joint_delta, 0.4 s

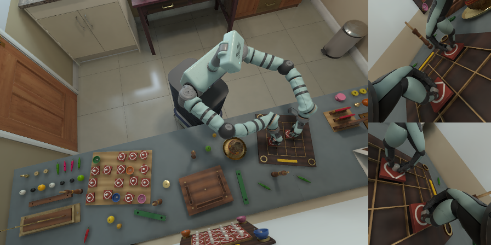R joints 110 27 -87 74 82 -89 112, 671 23 47, 5 -5 -100, 99 -13 6, 5, tips 13 29 105, 19 49 105, 5 46 105. L joints 93 51 -68 65 118 -59 -10, 717 146 48, 4 -3 -100, -61 79 -4, 5, tips 13 -29 104, 21 -48 105, 5 -45 106. Torso joints 109. Base. Camera 531 -539 1182, -30 19 -94, 68 73 -7

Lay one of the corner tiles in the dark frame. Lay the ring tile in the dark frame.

R499501500503498501502495t500508497i500497499m500496498 L498499500500498502499495t500494498i499504498m500502499 B500500500
